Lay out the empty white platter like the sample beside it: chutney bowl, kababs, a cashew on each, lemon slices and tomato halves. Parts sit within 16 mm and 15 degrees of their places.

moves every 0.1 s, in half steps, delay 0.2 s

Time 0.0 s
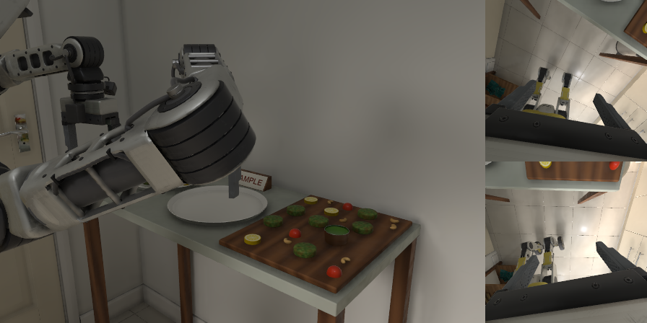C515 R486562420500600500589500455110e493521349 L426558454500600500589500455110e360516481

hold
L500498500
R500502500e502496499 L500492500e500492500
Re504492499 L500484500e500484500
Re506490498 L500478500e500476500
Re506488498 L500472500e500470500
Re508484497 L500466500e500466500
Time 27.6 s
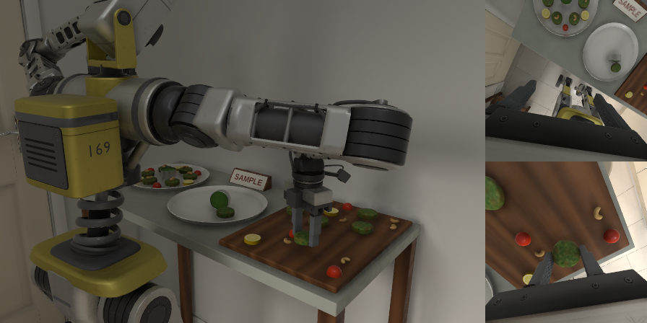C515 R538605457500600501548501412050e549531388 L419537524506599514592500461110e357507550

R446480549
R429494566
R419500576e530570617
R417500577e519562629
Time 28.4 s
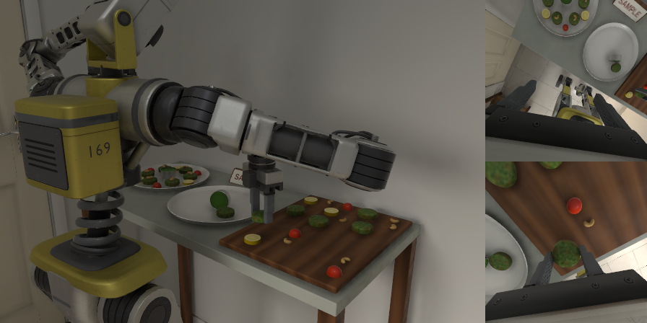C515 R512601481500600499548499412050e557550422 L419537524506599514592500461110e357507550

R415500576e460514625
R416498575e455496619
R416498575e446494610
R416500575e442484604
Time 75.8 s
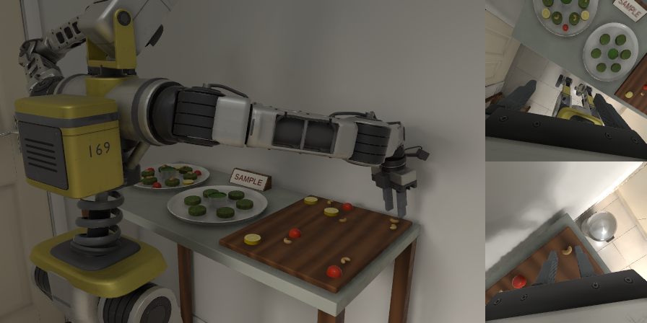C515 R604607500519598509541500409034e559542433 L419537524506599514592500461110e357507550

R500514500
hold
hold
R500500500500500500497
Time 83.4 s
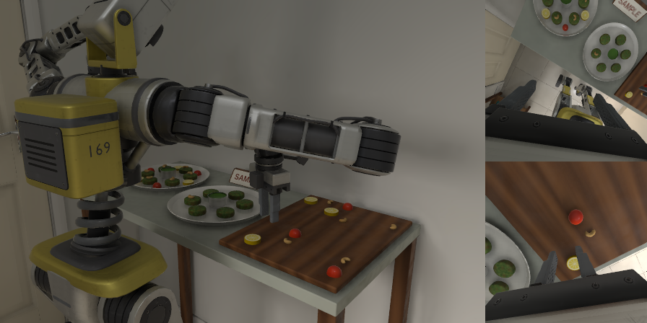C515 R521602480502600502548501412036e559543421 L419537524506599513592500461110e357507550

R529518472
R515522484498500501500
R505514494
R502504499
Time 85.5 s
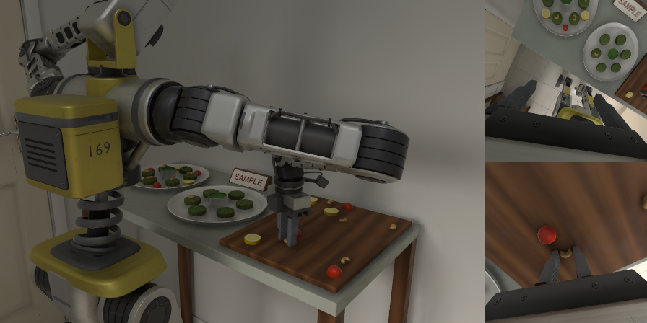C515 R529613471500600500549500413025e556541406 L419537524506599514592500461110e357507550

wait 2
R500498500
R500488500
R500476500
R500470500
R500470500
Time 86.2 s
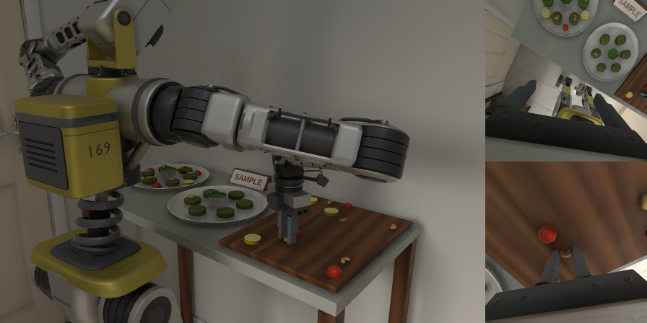C515 R529611471500600500549500413025e556541405 L419537524506599514592500461110e357507550

R501478502
R500488500
R500494500
R500498500
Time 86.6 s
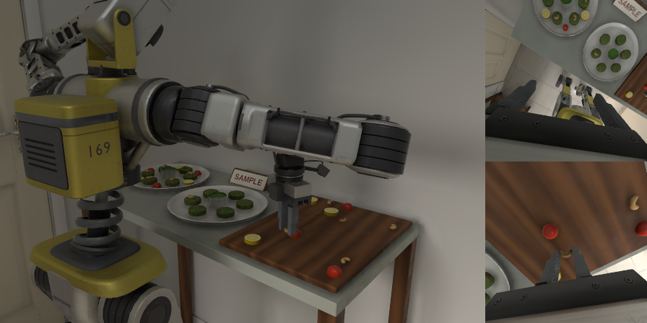C515 R530605471500600500549500413025e556539405 L419537524506599514592500461110e357507550

hold
hold
R491486514500504500500
R481474531500508500500
R465480557500512500500
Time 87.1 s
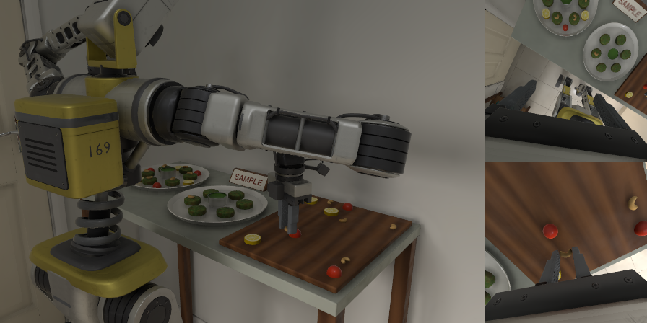C515 R530605471500600500549500413025e556539404 L419537524506599514592500461110e357507550

R453492576500518500500e512524605
R446500586500520500500
R443500588500520500500
R441500589500520500500
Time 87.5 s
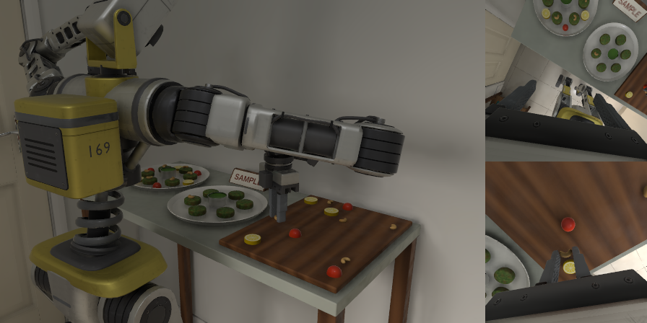C515 R523601482500600500541500409025e559543419 L419537524506599514592500461110e357507550

R444500590500520500500
R444500590500520500500
R441500589502520499500
R443500588502520499500
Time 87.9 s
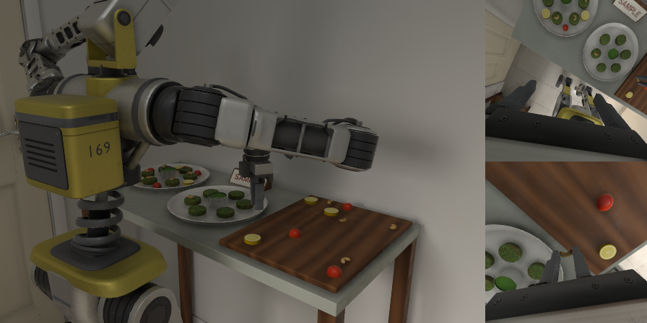C515 R511601501500600499527499404025e556548445 L419537524506599514592500461110e357507550

R444500590503520500500
R444498590501520502500
R443500588501520502500
R444500590502520499500
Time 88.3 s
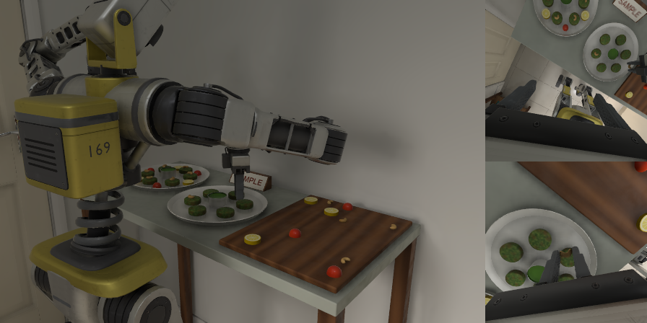C515 R499601520501600499512499401025e546550466 L419537524506599514592500461110e357507550

R444500590502520499500
R444500590503520500500
R448504585503518500500
R457516570503516500500
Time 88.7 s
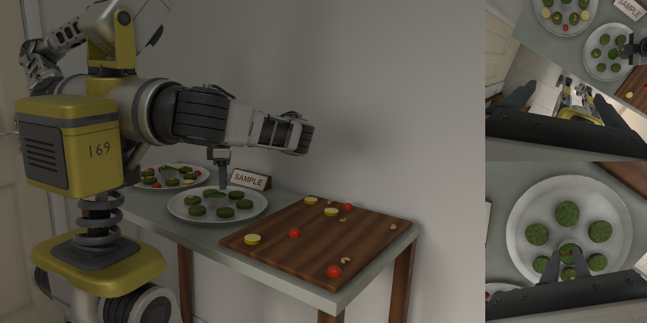C515 R487601540501600499496499400025e530550483 L419537524506599514592500461110e357507550

R467528553500512500500
R482536530
R495538511
R503528500503500500500
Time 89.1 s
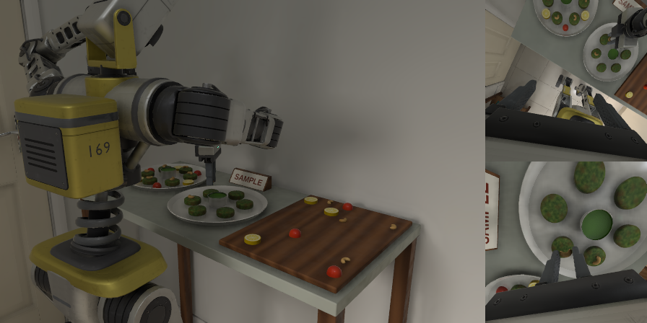C515 R477604555500600499484499401025e514549493 L419537524506599514592500461110e357507550

R503514500503500500509
hold
hold
hold
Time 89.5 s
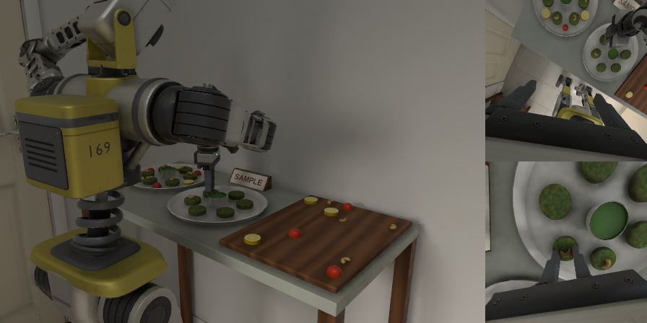C515 R477610556500600500484500401028e512551494 L419537524506599514592500461110e357507550

hold
hold
R503476498
R513454498499500498500
R547454490499500496500
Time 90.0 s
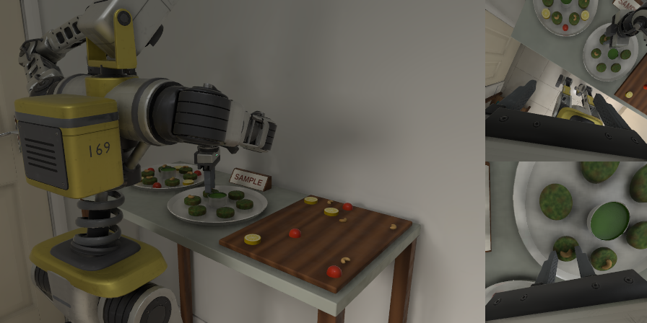C515 R477610556500600500484500401034e512551494 L419537524506599514592500461110e357507550

R584470479499498491500
R607486474497498490500
R612496474497498490500
R612500474497498490500
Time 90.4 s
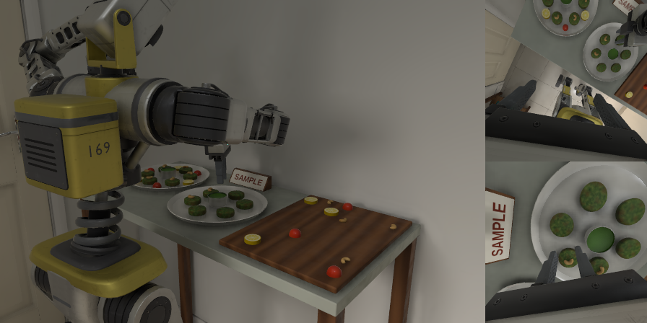C515 R490601553505600499484500401034e520547491 L419537524506599514592500461110e357507550

R611500472497498490500
R611500472499498488500
R612500474499498488500
R612500474497498490500
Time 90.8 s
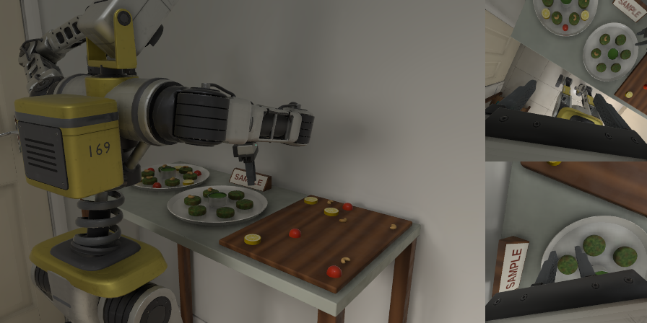C515 R513601547512599498486500401034e533545483 L419537524506599514592500461110e357507550

R612500474497498490500
R613500472499498488500
R612500474499500488500
R609498473499500488500
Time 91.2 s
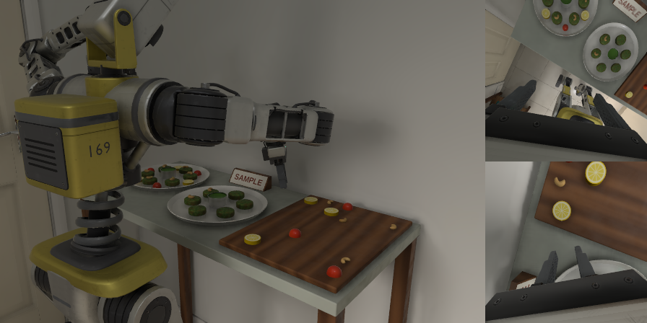C515 R537601541520598497487500401034e542543474 L419537524506599514592500461110e357507550

R603500475500498490500
R589504480499498491500
R570512484500498493500
R545518490
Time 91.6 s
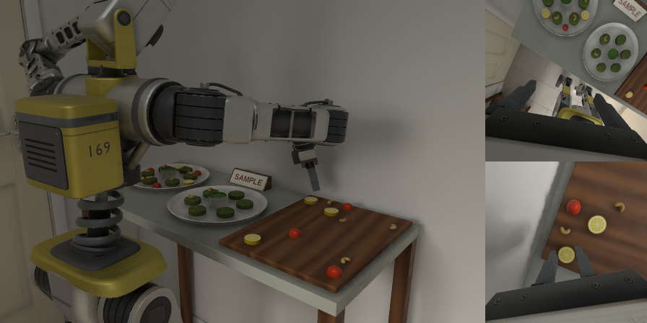C515 R560601535528596497488500401034e548541466 L419537524506599514592500461110e357507550

R524522492500500497500
R510514497
hold
hold
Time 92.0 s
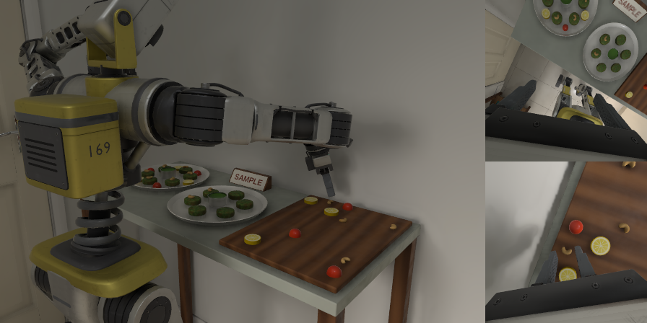C515 R569605533530595497489500401034e550542463 L419537524506599514592500461110e357507550

hold
hold
R500516500
R500532500499498498497
R499534498
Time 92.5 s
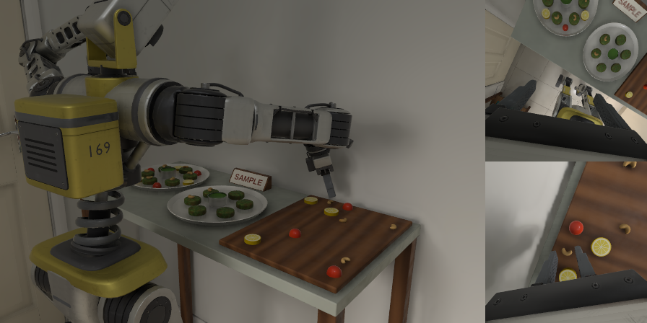C515 R569605533531595497489500401034e550542463 L419537524506599514592500461110e357507550

R500524500500500500500
R500514500
hold
hold
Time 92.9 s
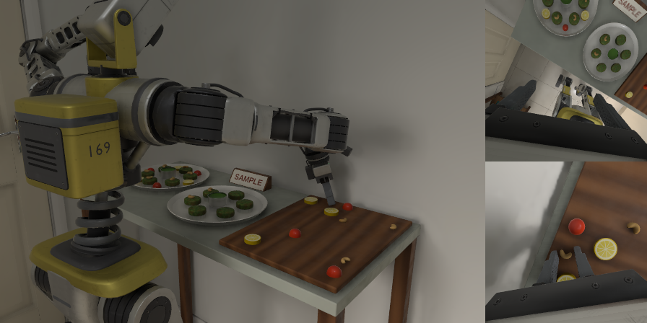C515 R569612533531595496489500401031e549545464 L419537524506599514592500461110e357507550

R500500500500500500497
hold
R500500500500500500497
hold
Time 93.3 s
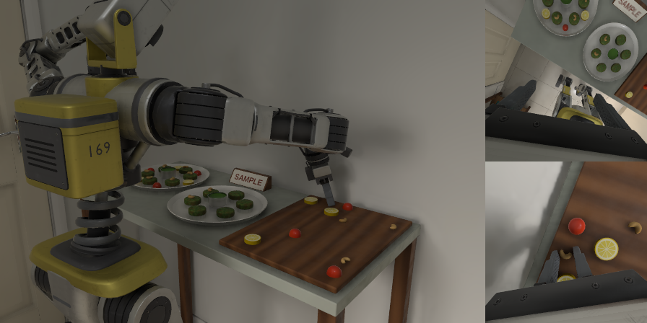C515 R569612533531595496489500401028e548545464 L419537524506599514592500461110e357507550

R500500500500500500497
hold
R500498500
R500486500
R500476500
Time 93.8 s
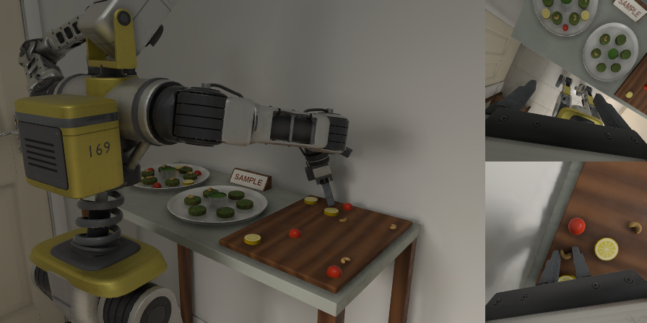C515 R569612533531595496489500401024e548545464 L419537524506599514592500461110e357507550

R500470500
R500470500
R501476502
R500488500
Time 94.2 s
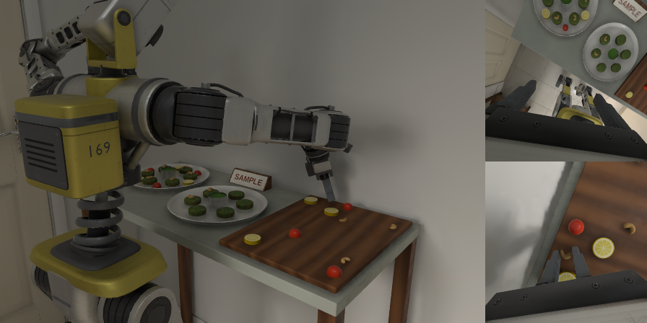C515 R569608533531595496489500401024e549543464 L419537524506599514592500461110e357507550

R500496500
hold
hold
R485486503500502500500
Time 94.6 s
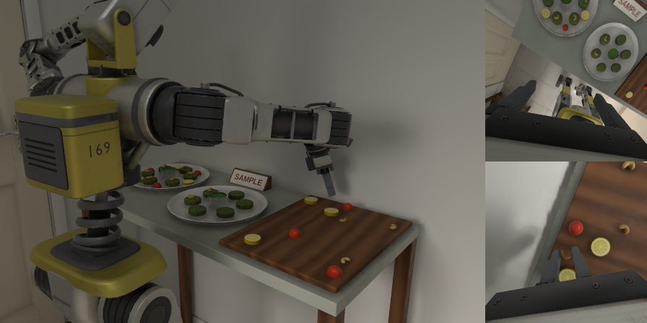C515 R569605533531595496489500401024e550542464 L419537524506599514592500461110e357507550

R469474508502506499500
R442476515502512499500e488500518
R419490521500518500500
R404500525498520501500
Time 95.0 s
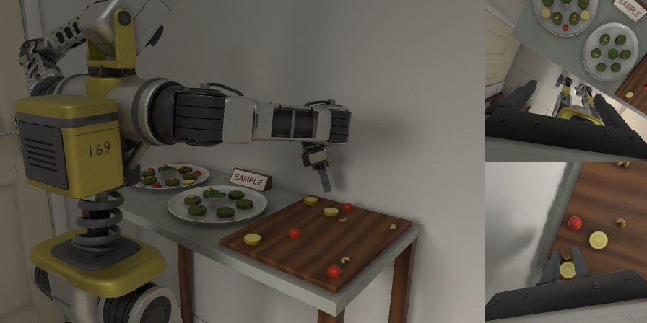C515 R565601534531595496486500401024e549540464 L419537524506599514592500461110e357507550

R402500524500522500500
R402500524500522500500
R400500525501522502500
R400500525501522502500
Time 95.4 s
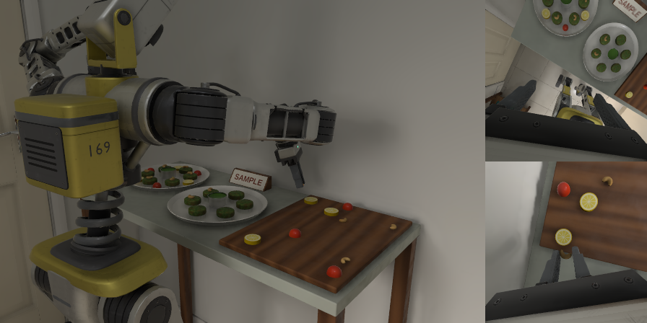C515 R544600539530595491471500404024e543542473 L419537524506599514592500461110e357507550

R400500525500520500500
R402500524498520501500
R402502524500522500500
R403502523500522500500
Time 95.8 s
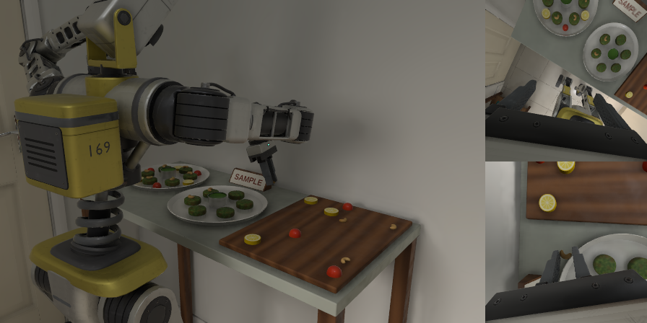C515 R523600545528595487456500410024e533543483 L419537524506599514592500461110e357507550

R408504522500518500500
R425516519501514502500
R446532514501512502500
R473538507
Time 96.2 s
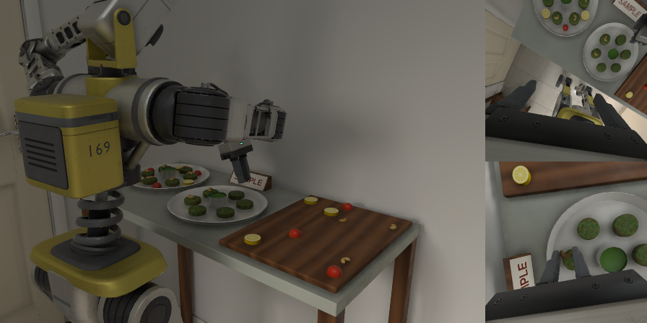C515 R503601550526595482444500417024e518544493 L419537524506599514592500461110e357507550

R491536501
R500524500
R500514500500500500508
hold
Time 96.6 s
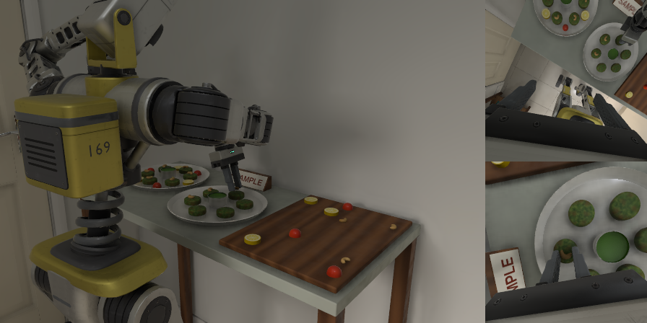C515 R498609552524595481440500420024e510547495 L419537524506599514592500461110e357507550

hold
hold
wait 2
R502478499
R509456496502500499503
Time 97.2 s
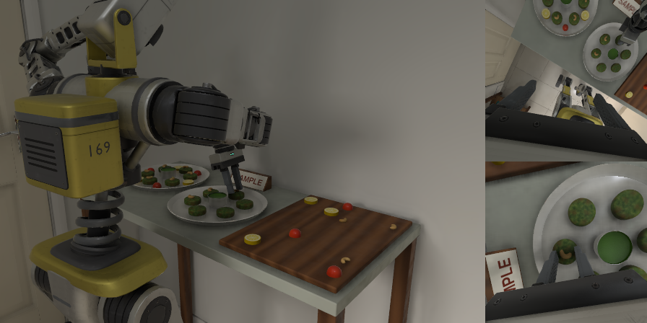C515 R498610552524595482440500420032e510548495 L419537524506599514592500461110e357507550

R536458479502500503500
R567472459504500505500e590504457
R587488450504500505500e598508444
R590498447505500506500e592506439
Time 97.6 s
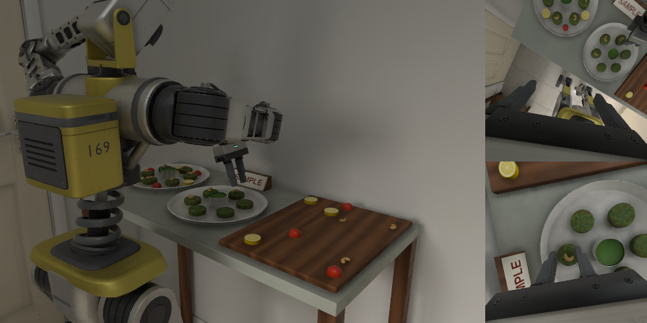C515 R503602549523596483440500420035e516545493 L419537524506599513592500461110e357507550

R590500447503500508500
R590500447503500508500
R592502446505500506500
R592502446505500506500
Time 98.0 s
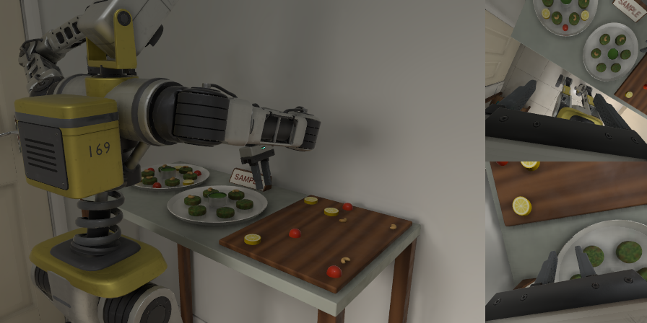C515 R522601537519597486440500420035e536547480 L419537524506599514592500461110e357507550

R590500447502500506500
R590500447502500506500
R590500447505500506500
R590500447505500506500
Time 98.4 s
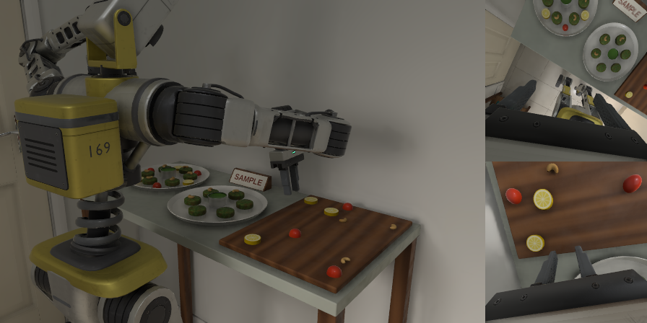C515 R541602526514598489440500420035e549546463 L419537524506599514592500461110e357507550

R590500447505500506500
R592502446505500506500
R592500446504500505500
R590500447504500505500
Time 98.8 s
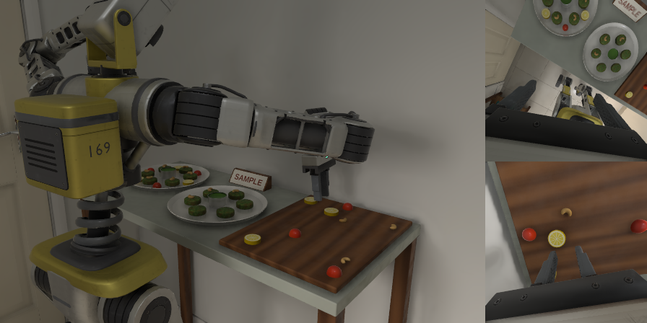C515 R560602514510599493441500420035e556545447 L419537524506599513592500461110e357507550

R590500447505500506500
R590500447505500506500
R589500448504500505500
R581502451504500505500
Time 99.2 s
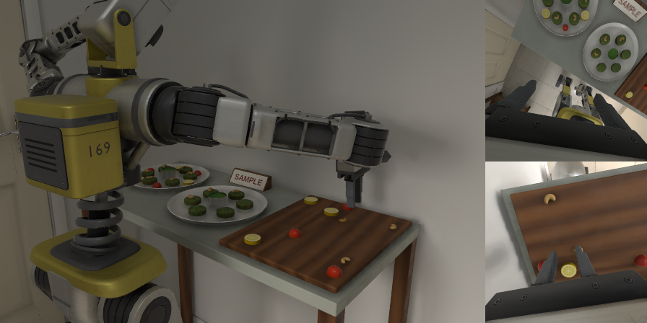C515 R580602502505600497440500420035e559543435 L419537524506599514592500461110e357507550

R568506458504498505500
R555512467
R536518481501500502500
R517522490
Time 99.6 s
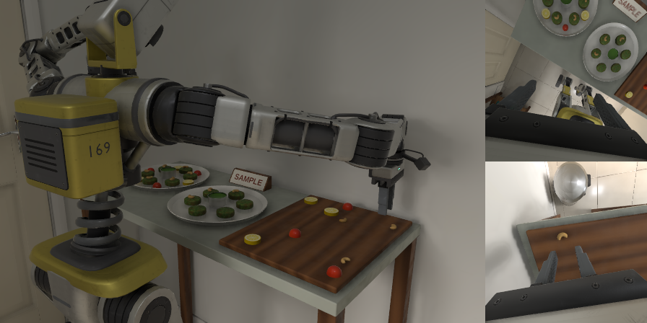C515 R596603492501600499441500419035e559542430 L419537524506599514592500461110e357507550

R506514495
hold
R500500500
hold
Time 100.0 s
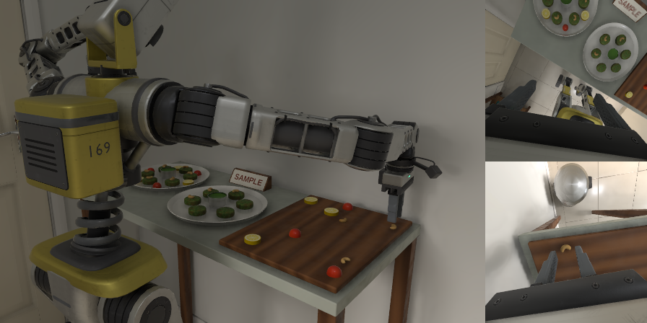C515 R600606490500600500441500419035e559543431 L419537524506599514592500461110e357507550

R500502500
R498516501
R498530501501500502497
R498532501
R501524502
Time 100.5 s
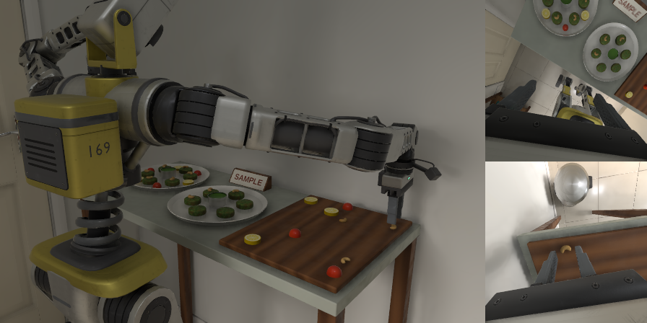C515 R600608490500600500441500419035e559544431 L419537524506599514592500461110e357507550

R500512500
R500504500
hold
R500500500500500500497
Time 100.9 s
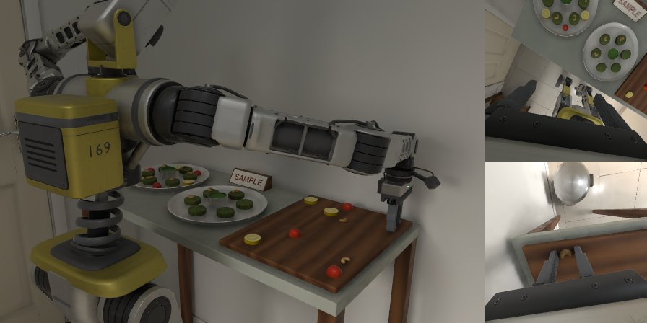C515 R600612490500600500441500419032e558546432 L419537524506599514592500461110e357507550

hold
R500500500500500500497
hold
R500500500500500500497
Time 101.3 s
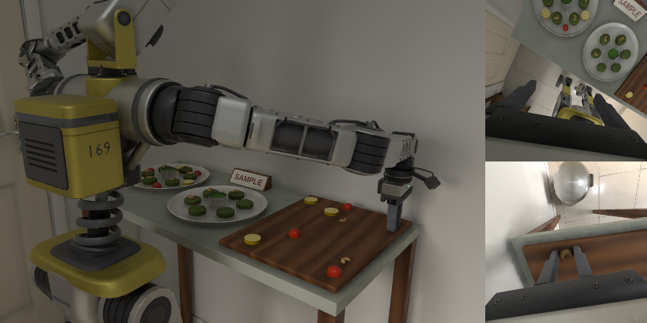C515 R600612490500600500441500419026e558546432 L419537524506599514592500461110e357507550

hold
R500498500
R500488500
R500476500
R500470500
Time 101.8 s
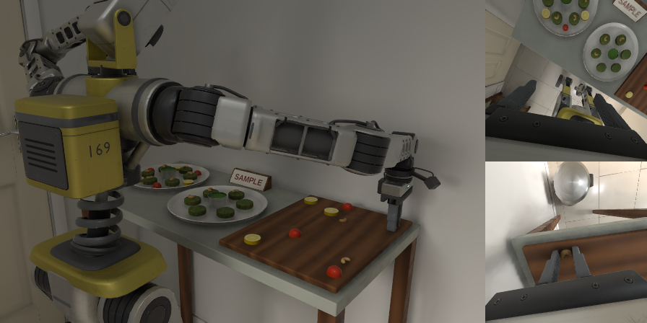C515 R600612490500600500441500419025e558546432 L419537524506599514592500461110e357507550

R500470500
R500478500
R500486500
hold
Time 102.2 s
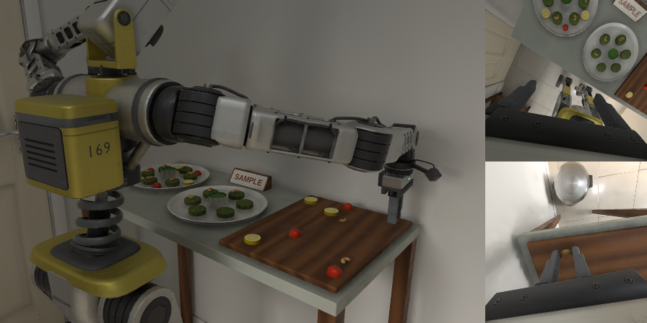C515 R600607490500600500441500419025e559544431 L419537524506599514592500461110e357507550

hold
hold
R484486504500498500500
R464476509
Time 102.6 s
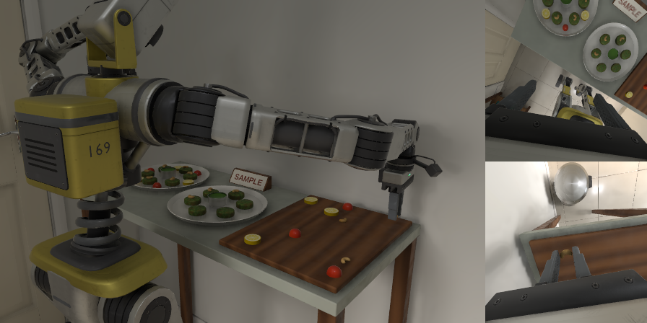C515 R600605490500600500441500419025e559543431 L419537524506599514592500461110e357507550

R436480514500496500500
R415492519500494500500
R400498523500492500500
R398500522500492500500
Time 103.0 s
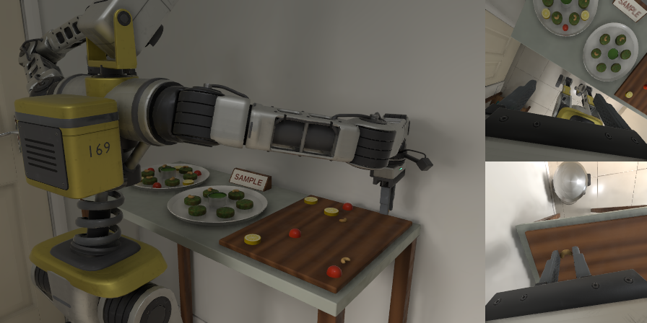C515 R592601492500600500442500418025e559542428 L419537524506599514592500461110e357507550

R396500523500492500500
R397502525500492500500
R397502525500492503500
R397500525500492503500
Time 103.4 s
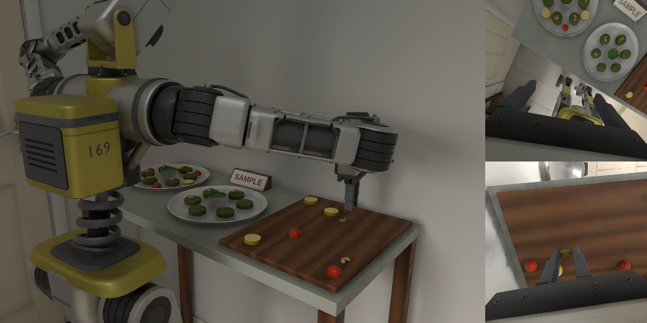C515 R571601497501600501447501415025e559543425 L419537524506599514592500461110e357507550

R397500525500492500500
R397500525500492500500
R397500525500492500500
R399500524500492500500
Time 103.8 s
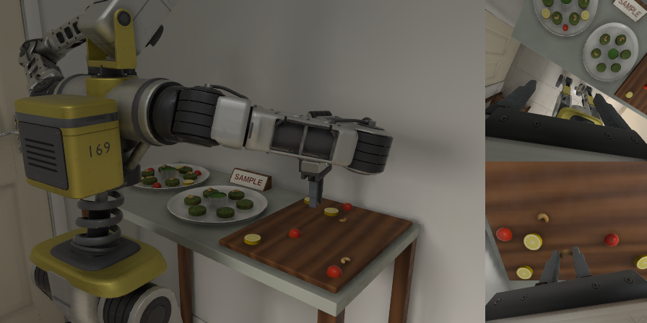C515 R549601503501600500452501412025e558546431 L419537524506599514592500461110e357507550

R398500522498492501500e486510559
R396500523500492503500e481510566
R397500525501492502500
R399500524500494500500
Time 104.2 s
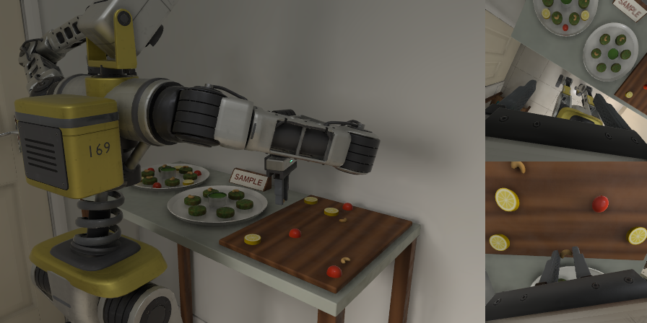C515 R527601508501600500458500409025e556548442 L419537524506599514592500461110e357507550

R399500524500494500500
R403502523500492500500
R420516519501492502500
R439530514
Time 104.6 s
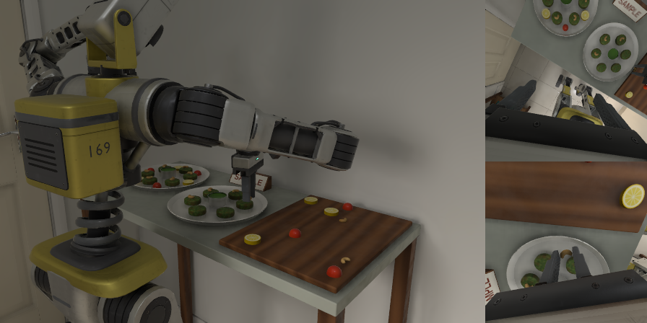C515 R505601514501600500462500407025e550552458 L419537524506599514592500461110e357507550

R466538507500498500500
R490536503
R500524500
R503512500501500502508
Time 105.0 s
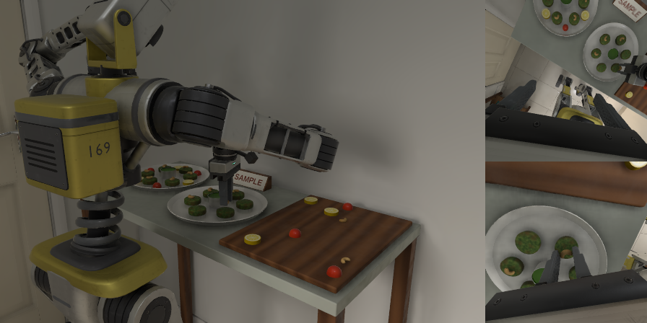C515 R491607517501600500466500406025e543556467 L419537524506599514592500461110e357507550

hold
R500502500
hold
hold
